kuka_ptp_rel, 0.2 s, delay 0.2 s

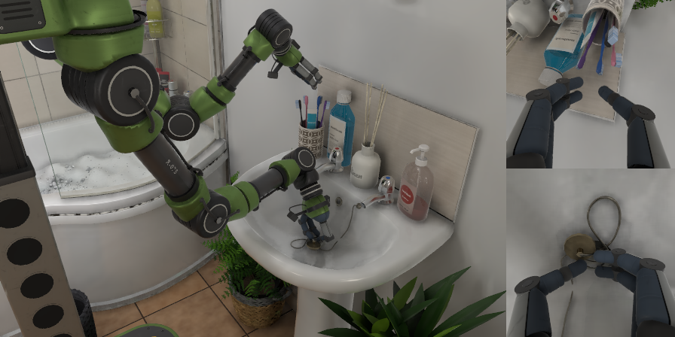R joints -13 19 72 137 99 103, 585 -191 736, 7 -6 -100, 4 100 -6, 9, tips 0 -13 130, 12 12 132, -12 12 130. L joints -21 41 96 -40 -104 -80, 734 42 1109, 62 -24 -75, 15 97 -18, 22, tips 0 20 146, 12 -19 146, -12 -19 147. Torso joints 583. Camera -104 -941 1582, 46 72 -52, 84 -55 -2

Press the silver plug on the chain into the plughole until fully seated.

R: GRIP(9.0)
R: SET_index({index_x 0.0, index_y -0.4, index_z -0.9})
L: GRIP(22.5)
